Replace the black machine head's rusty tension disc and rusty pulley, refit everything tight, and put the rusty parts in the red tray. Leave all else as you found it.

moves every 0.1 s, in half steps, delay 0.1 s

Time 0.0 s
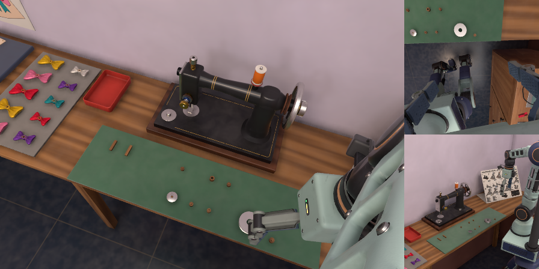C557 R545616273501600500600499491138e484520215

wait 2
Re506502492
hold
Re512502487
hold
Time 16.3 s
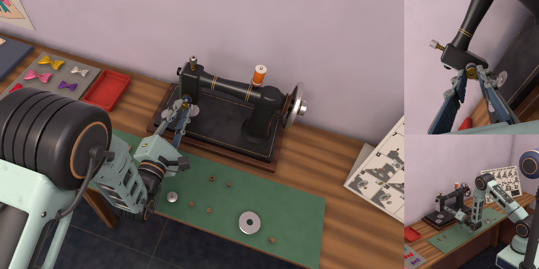C557 R495656367532501595569568476024e463569289

R498500494481500442500e455504515
R498500494474500422500
R498500494469500410500
R498500494470500407500
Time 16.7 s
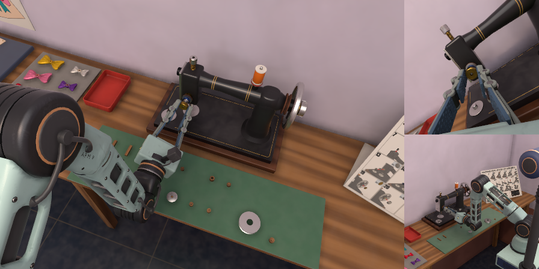C557 R495656367532500595593518468024e452570293

R498500494470500407500
R498500494469500410500e424524513
R498500494470500407500
R498500494472500413500
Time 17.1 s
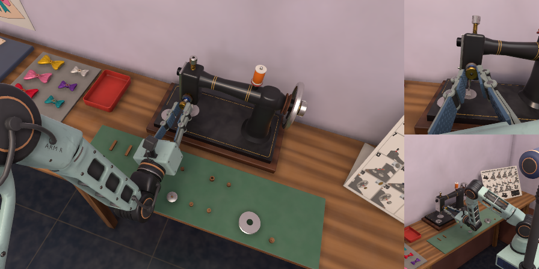C557 R494656367532500595580447473024e436575296

R499500496482500446500
hold
hold
R500500497
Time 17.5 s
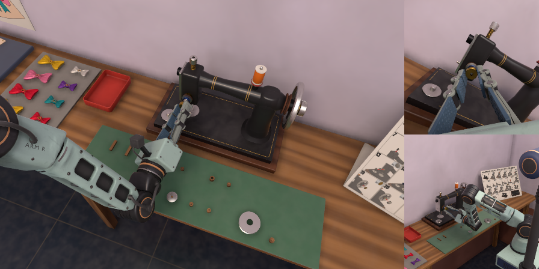C557 R494656367532500595566428478024e431578297

R500500500499500498515
R500500500499500498505
R500500500500500500500
hold
R500500500504500507500
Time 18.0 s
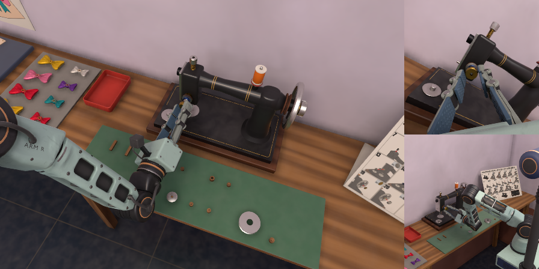C557 R494656367532500595565427478029e431578296

R500500500514500543500
R500500500526500581500
R503498500532500597500
R500500500530500593500
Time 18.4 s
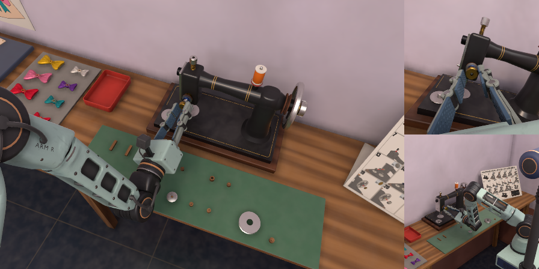C557 R494656367533500595588464470029e443573295

R498500501519498555500
R500498500507498518500
R500500500
hold
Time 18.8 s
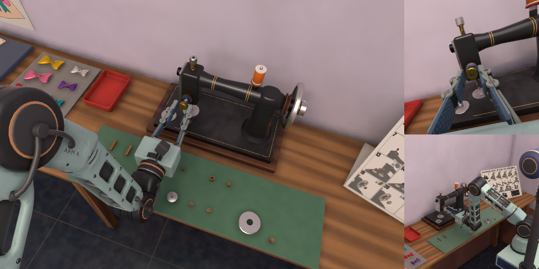C557 R494656367532500595595500468029e449571293

hold
hold
R500500500507500523500
R500500500514500546500
R500500500518500554500e535492491
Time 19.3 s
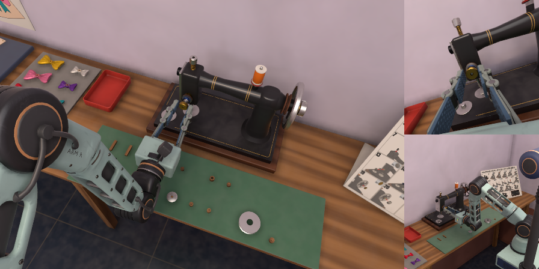C557 R495656367532500595593517468029e452570292

R500500500518500551500
R498500501511498530500
R500500500504498510500
hold
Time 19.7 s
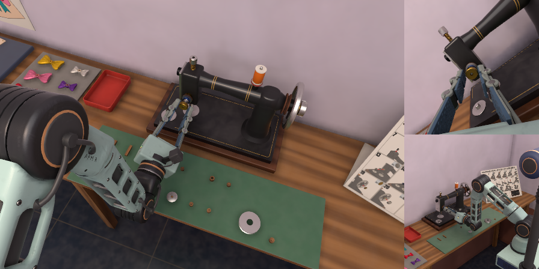C557 R494656367532500595586542471029e457570291

R500500500500500500471
hold
hold
hold
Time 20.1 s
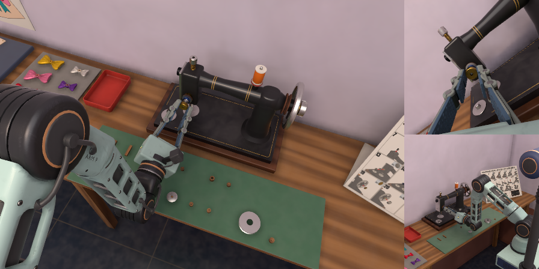C557 R495656367532500595586542471024e457570291

R500498500497500497500
R499498498495500486500
R499500496491500468500
R498500494481500442500
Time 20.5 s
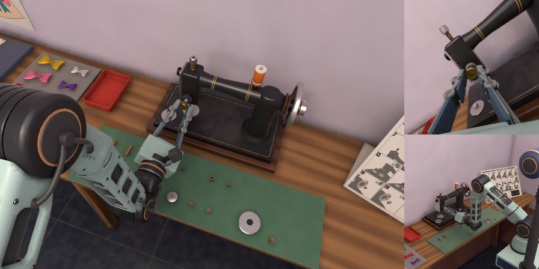C557 R495656367532500595590530469024e455570292

R498500494473500420500
R498500494469500410500
R499500496473500415500e428524515
R499500496482500446500
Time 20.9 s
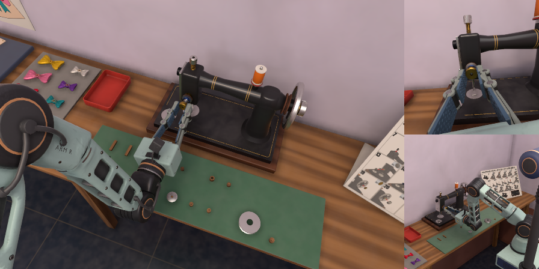C557 R495656367532501595589466470024e441573295

R499498496494500481500
hold
hold
R499500498
R500500500502500499515
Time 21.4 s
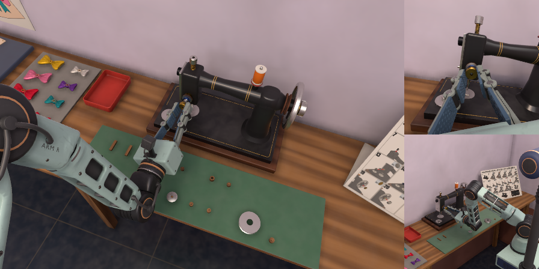C557 R495656367532501595586458471024e439574295

R500500500500500500505
R500500500
R500500500500500500500
R500500500503500503500
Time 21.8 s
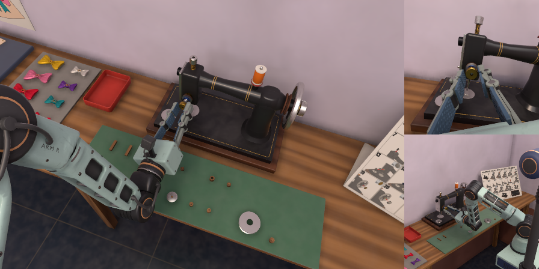C557 R494656367532500595586458471029e439574295

R500500500508500522500
R500500500514500543500
R501498502516500552500
R500500500516500549500
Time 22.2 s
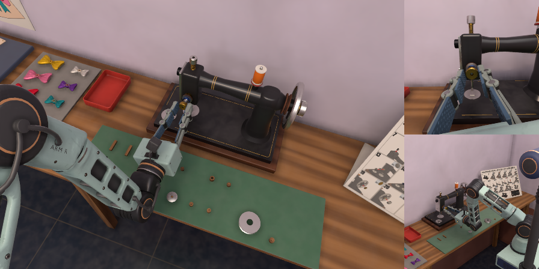C557 R495656367532500595594485468029e445572294

R500500500511500530500
hold
hold
hold
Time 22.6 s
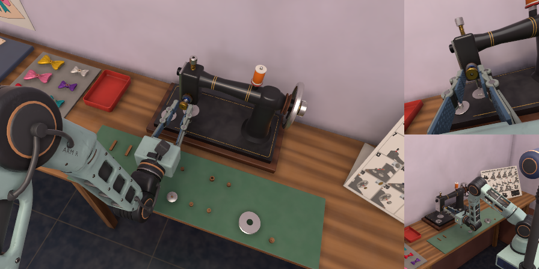C557 R494656367533500595595500467029e448571293

R500500500507498523500
R500500500514500546500
R502500499518500554500
R500500500518500551500
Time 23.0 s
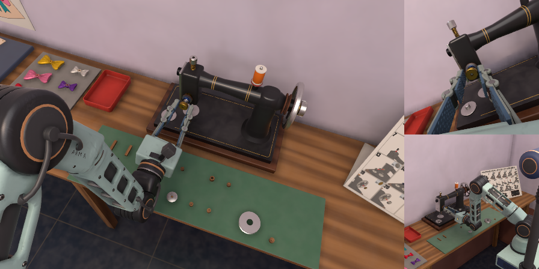C557 R494656367532500595591529469029e454570292

R500500500511500530500
hold
hold
R500500500500498500471
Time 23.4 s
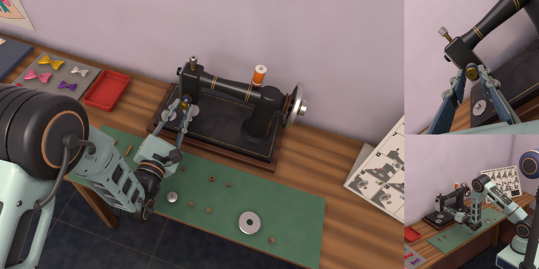C557 R494656367532500595586542471029e457569291

hold
hold
hold
R500500500497500497500
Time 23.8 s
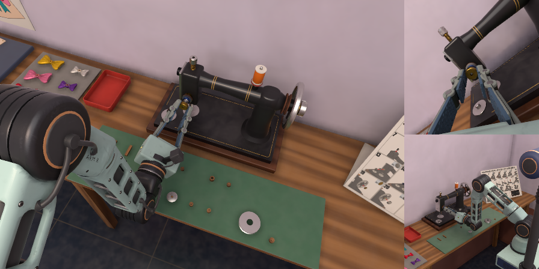C557 R495656367532500595586542471024e457569291

R499500498495500486500
R499500496491500468500
R498500494481500442500
R498500494473500420500e435514517
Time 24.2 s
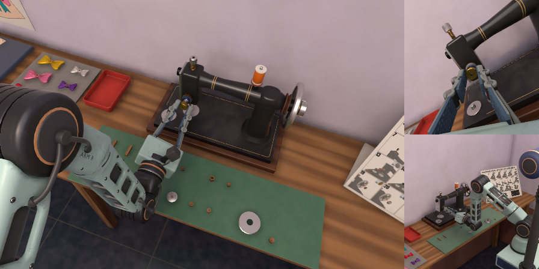C557 R495656367532500595593517469024e452570292

R499500496471500412500
R499500498473502415500
R500500500484502445500
hold
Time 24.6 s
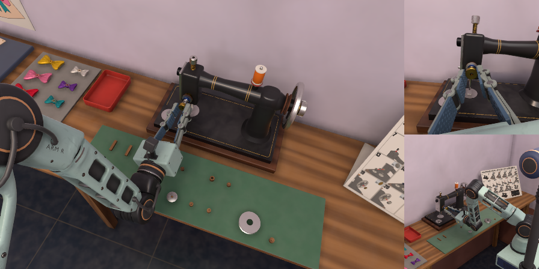C557 R494656366532500595586458471024e439574295

hold
hold
R499500496
R495500488
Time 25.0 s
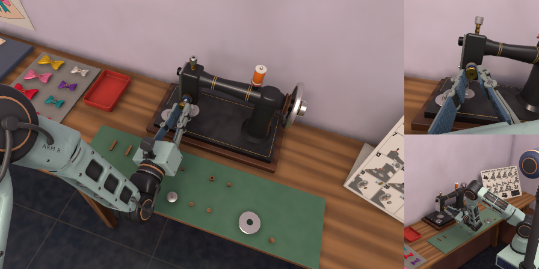C557 R494656366532500595586458471024e439574295

R492500478498500501500
R489502472494502502500
R485504471490504506500
R481510469482504510500
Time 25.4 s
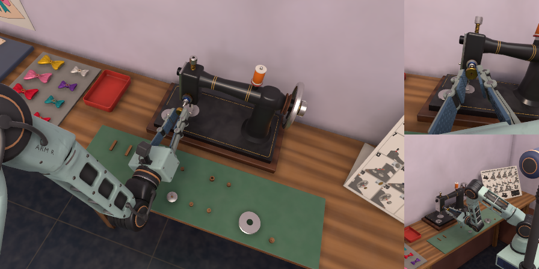C557 R492656360534505594586458471024e438570294

R481514472478506514500
R482516476472508517500
R482518479470508518500
R480518477468508518500
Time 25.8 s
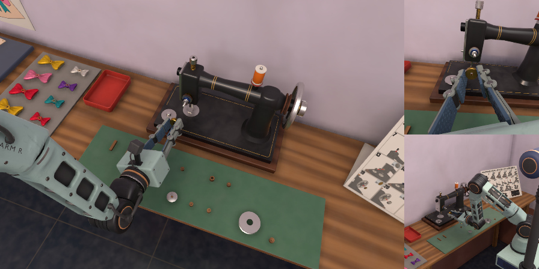C557 R488660354537527589590464474024e435558286

R479518476468508518500
R479518476469508519500
R480518477469508519500
R480518477466508519500
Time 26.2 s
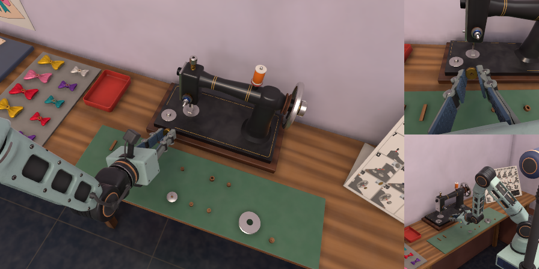C557 R483664349536552577593471476024e434545275

R480518477468508518500
R480518477469508519500
R480518477469508519500
R480518477469508519500
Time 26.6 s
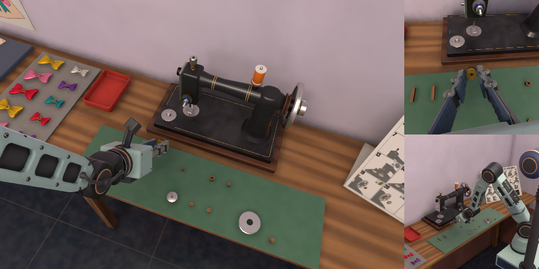C557 R479668344532573560595478476024e434539268

R479518476469508519500
R479518476469508519500
R479518476467506520500
R480518477469506519500
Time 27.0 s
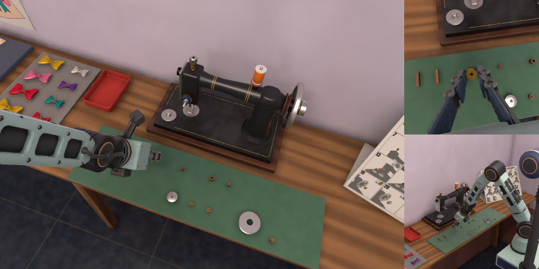C557 R474672339523589539596487475024e437537266

R480516477470508521500
R479518476470508521500
R479518476469506519500
R480518477470506518500
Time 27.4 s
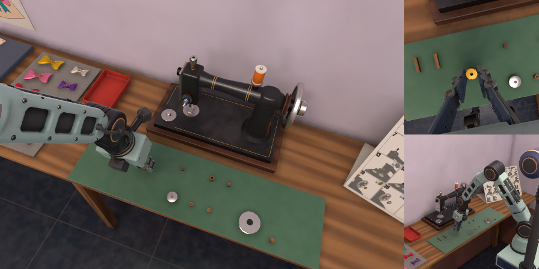C557 R470676334510598516596495472024e441540270

R484520482476506515500
R487524485482504513500
R492524491488502508500
R496524495493502504500
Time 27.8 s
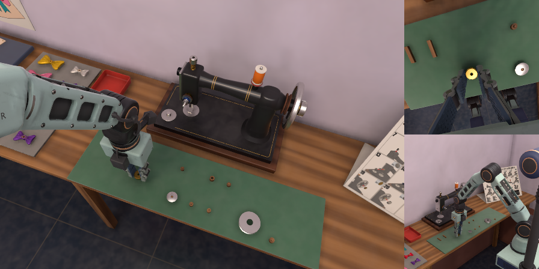C557 R467681331501600501595499469024e444545275

R497518497
R500512500
hold
hold
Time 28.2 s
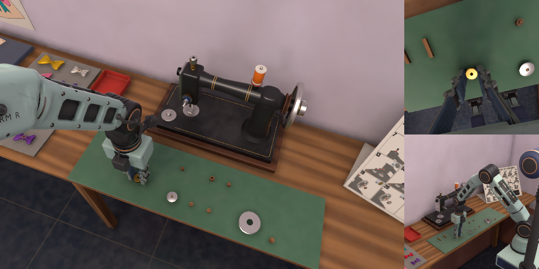C557 R467683330500600500595500468024e445547277

R500504500500500500514
R500504500500500500511
hold
hold
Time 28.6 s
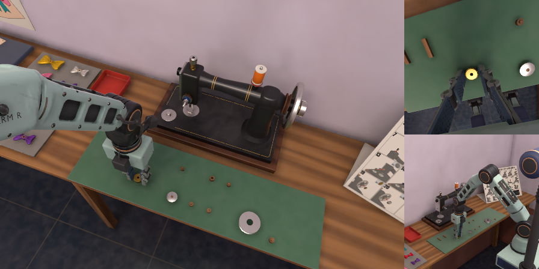C557 R467683330500600500595500468035e445547277

R500496500
R501488502502500499500
R504480505506500498500
R508474509512500495500
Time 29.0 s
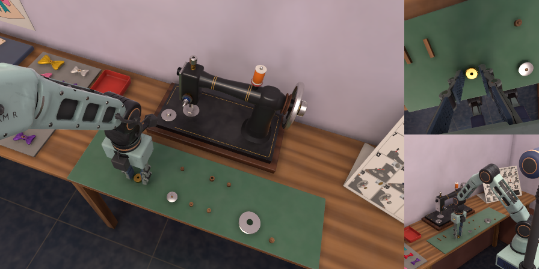C557 R467681331501600502595499468035e444545275

R512472514516502491503
R516474518524502487503
R518478521529502485497
R520480523531502484500
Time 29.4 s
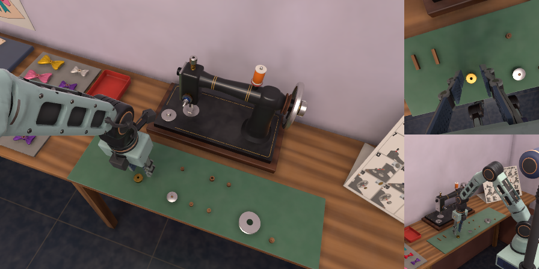C557 R470676335510598519594497467037e442540269

R521482524531504484494
R521484524531504484500
R521484524532502482500
R521482524532502482500
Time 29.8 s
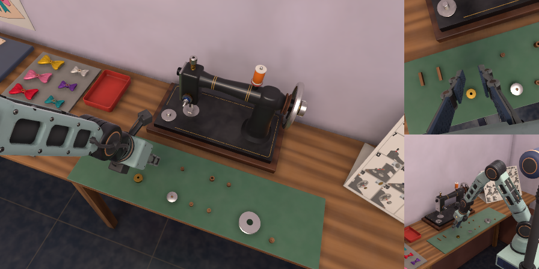C557 R475672340522589541593493464031e438537266

R520482525532502482500
R522482526531502484500
R521484524532502485503
R523482523534500487503e493520522
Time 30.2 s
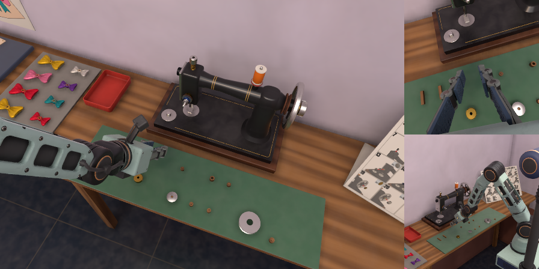C557 R479668345533573560591491460033e435539268

R521482524534498487495e500524527
R520482525535496488500
R521482524535496491495
R521482524535494491500
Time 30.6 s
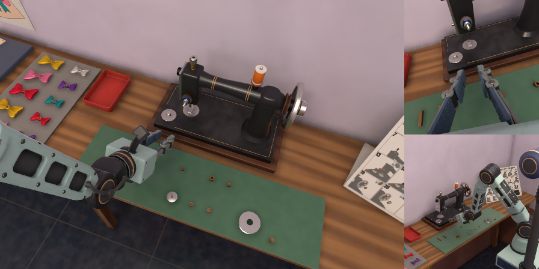C557 R484664351537552577592494461027e437545275

R520482525535494491500
R520482525535494491500
R521482524535494491500
R520482523536494490503
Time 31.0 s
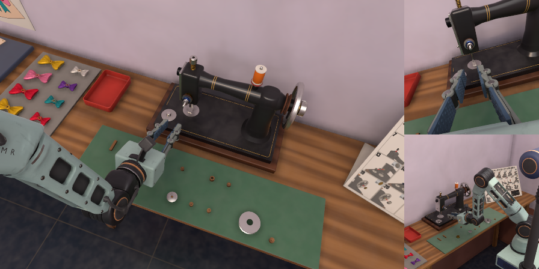C557 R488660356536528589593497464027e441555284

R520482525535494491497
R518484530529494493500
R518488530524496495500
R514492528517498496507
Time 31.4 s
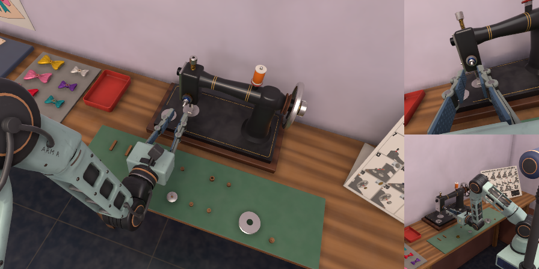C557 R492656362533506594595500467025e446568292

R511494525510498496515
R509496519
R505500512502500499495
hold
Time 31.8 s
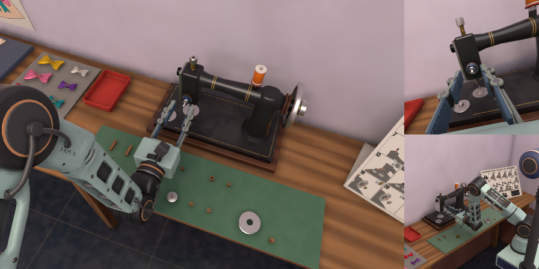C557 R494656366532500595595499468037e447571294

hold
hold
hold
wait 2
R503500503
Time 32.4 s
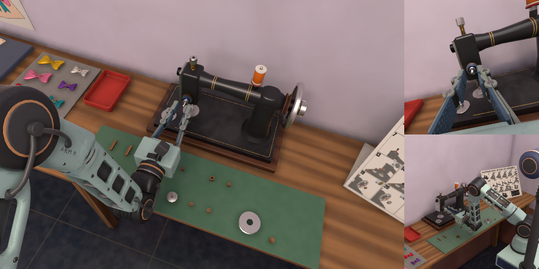C557 R494656366532500595595499468025e447571294

R502500506
R504500507
R504500510
R505500512501500502500
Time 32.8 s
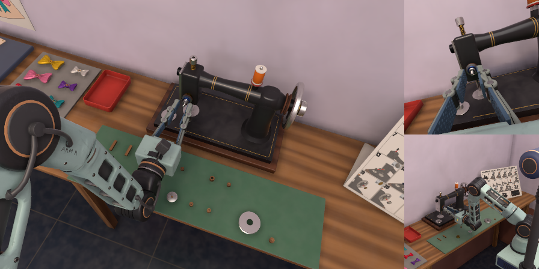C557 R495656368532500595595499468025e448572294

R505500512
R504500510
R502500506
R503500503
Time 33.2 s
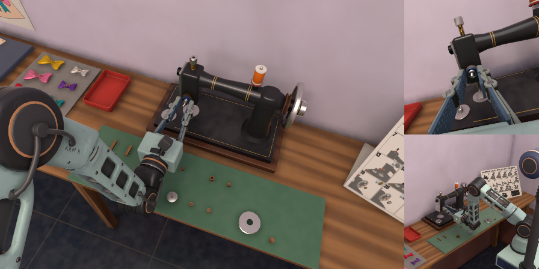C557 R496656370532500595595500468025e448572294

R501500502
hold
R500500500498500501475
hold
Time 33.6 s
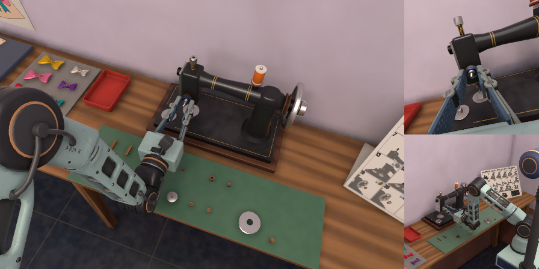C557 R496656370532500595595500468024e448572294

hold
hold
hold
hold
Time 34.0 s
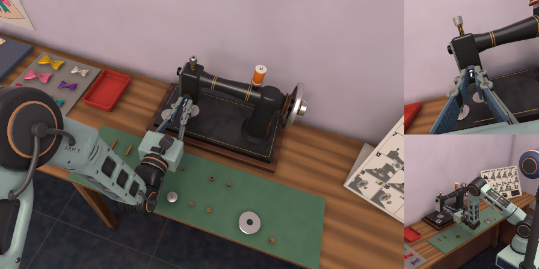C557 R496656370532501595595500468013e448572294

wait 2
R498500494
R495500486
R492500475
R488500468
